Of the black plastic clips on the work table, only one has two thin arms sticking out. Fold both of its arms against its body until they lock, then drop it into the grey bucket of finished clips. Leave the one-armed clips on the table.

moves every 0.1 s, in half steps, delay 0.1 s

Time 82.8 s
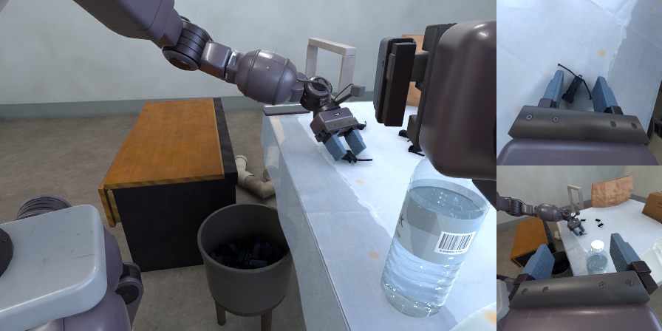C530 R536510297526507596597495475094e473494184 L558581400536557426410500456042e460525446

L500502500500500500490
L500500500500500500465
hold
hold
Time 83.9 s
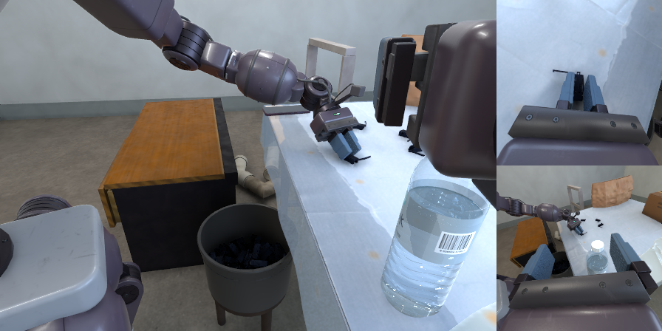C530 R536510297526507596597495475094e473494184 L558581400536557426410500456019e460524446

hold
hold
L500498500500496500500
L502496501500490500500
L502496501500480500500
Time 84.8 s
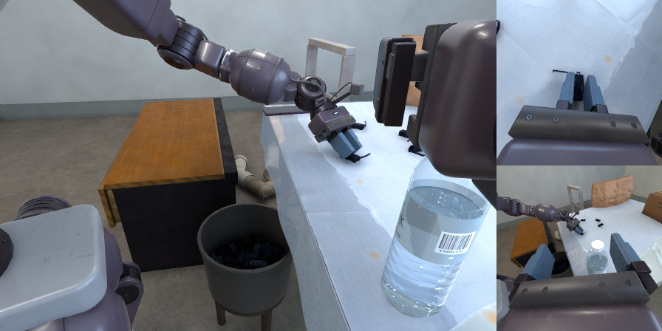C530 R536510297526507596597495475094e473494184 L559580400549558435420500440018e455524449

L502502504500472500500
L502502504498478499500
L502504501498486499540
L500504500500494500540
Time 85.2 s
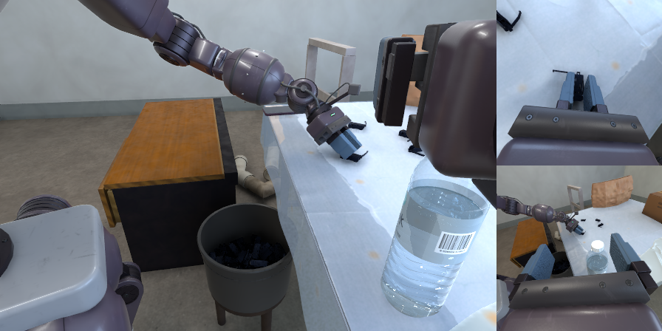C530 R536510297526507596597495475094e473494184 L559580401561557446434500425018e453523451

L503498502500498500540
L502498504500502500540
L502500504500506500540
L504500505502514501540
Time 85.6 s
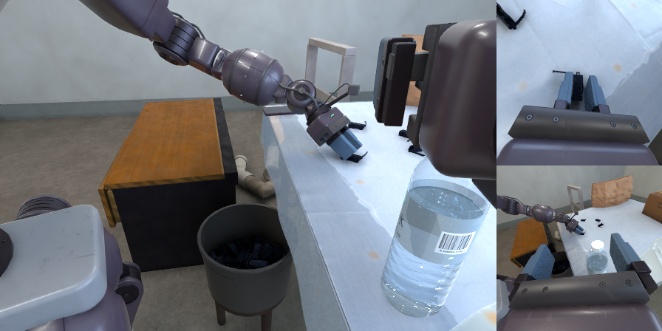C530 R536510297526507596597495475094e473494184 L560580401563557447436500423030e453522452

L508500506502520501539
L511500505500526500500
L509500501500532500500
L510498499500534500500
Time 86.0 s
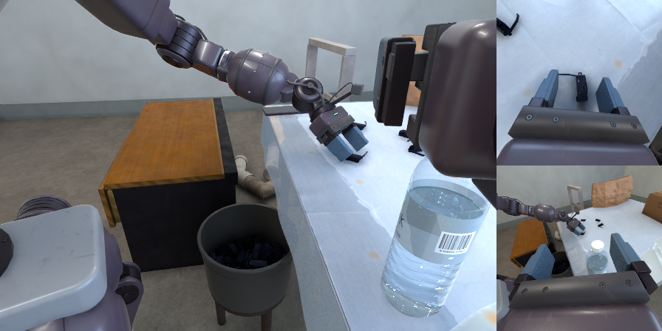C530 R536510297526507596597495475094e473494184 L561580403555558439426500433071e456524449

L509498497500534500500
L506502492499534502500
L503500492500532500500
L499498490500532500500
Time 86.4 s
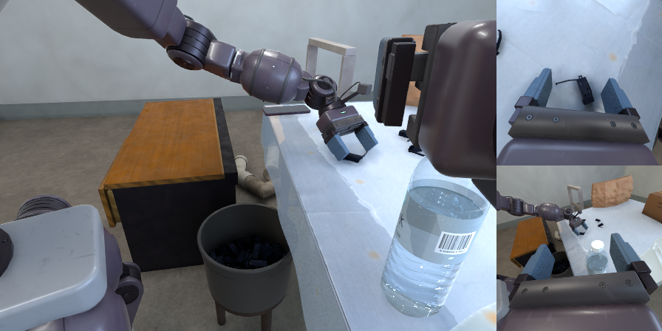C530 R536510297526507596597495475094e473494184 L563580402540557428412500452083e464524444

L498498489500530500500
L497502491502524501500
L497504493502518501500
L499502497500510500500
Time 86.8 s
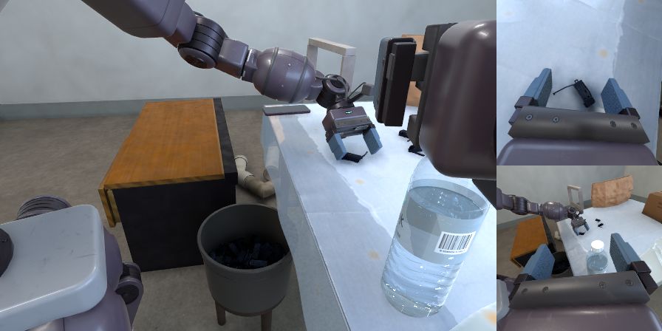C530 R536510297526507596597495475094e473494184 L562580400521557421403500475083e471522439

hold
hold
hold
L503504502500494500500
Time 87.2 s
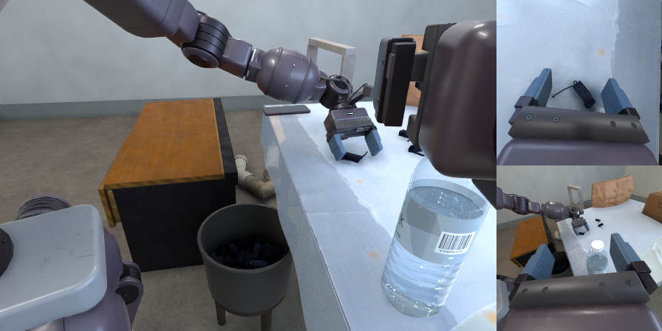C530 R536510297526507596597495475094e473494184 L562581399517557420402500479083e473522438

L508506503500490500460
L505504503500492500460
L502500501500498500460
hold
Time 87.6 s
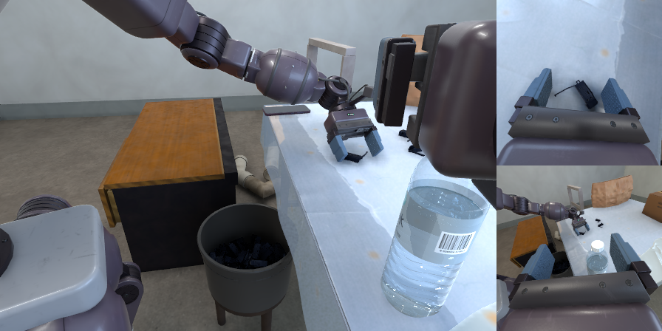C530 R536510297526507596597496475094e473494184 L563581400521557421403500475083e473522438

hold
L500502500500500500460
L500500500500500500460
L500500500500500500490
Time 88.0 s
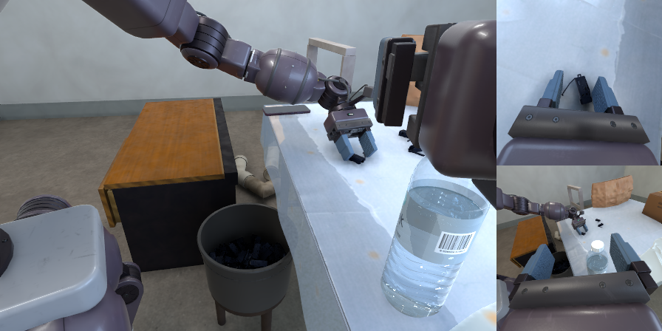C530 R536510297526507596597495475094e473494184 L563581400521557421403500474043e473522438

L500500500500500500490
L500500500500500500490
hold
hold
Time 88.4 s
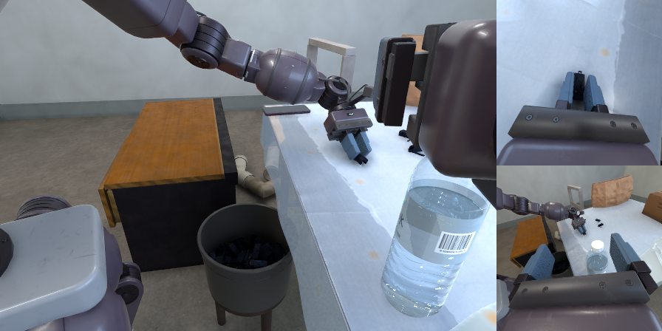C530 R536510297526507596597495475094e473494184 L563581400521557421403500474020e473522438

hold
hold
L500498500
L500490500
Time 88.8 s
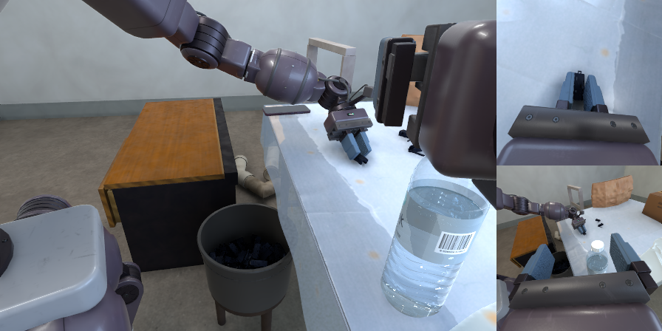C530 R536510297526507596597495475094e473494184 L563581400521557421403500475019e473522438

L498478499
L486460496
L473452494
L470462494
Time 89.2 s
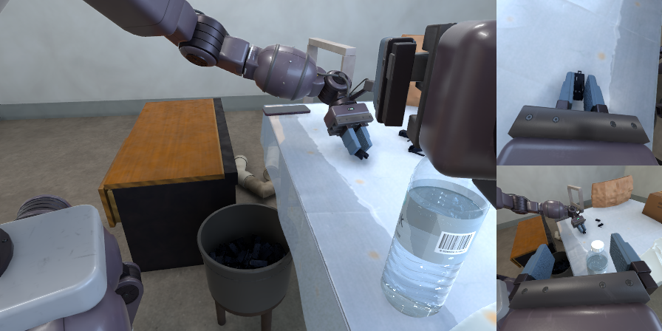C530 R536510297526507596597495475094e473494184 L563578400521557421403500474019e470521442

L476478496
L487492498
hold
hold
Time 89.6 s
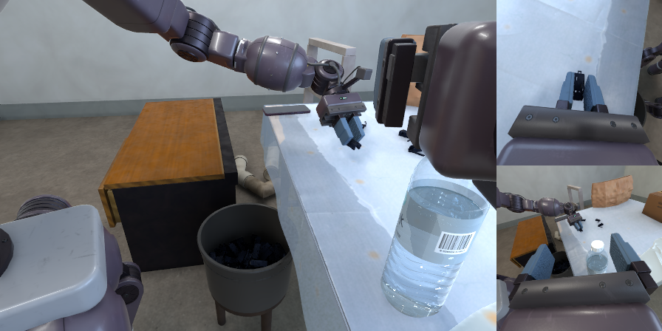C530 R536510297526507596597496475094e473494184 L557571399521557421403500474019e464520447

hold
L489500498
L472500495
L446500495502500501500
